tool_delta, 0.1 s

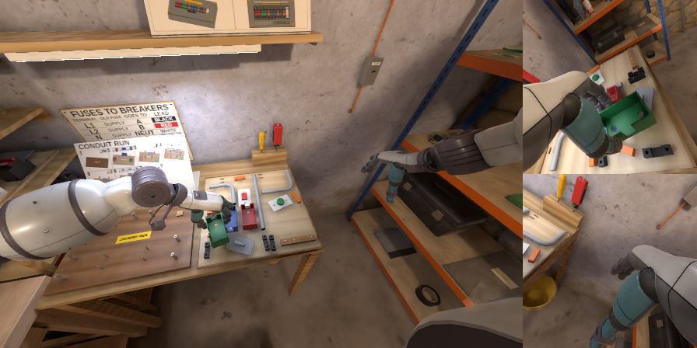R 417 462 421, 0 100 0, -14 0 99, 119, tips 21 -14 152, 30 130 154, 6 130 155. L -165 557 320, 0 100 1, -92 1 -39, 51, tips 22 -22 153, 33 -94 155, 9 -94 154. Base. Head -8 45. Camera 1526, 0 71 71, 100 0 0

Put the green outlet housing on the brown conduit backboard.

R500500500500500500500 L489559501500501512485t504458488i498522495m499521494 B500500500
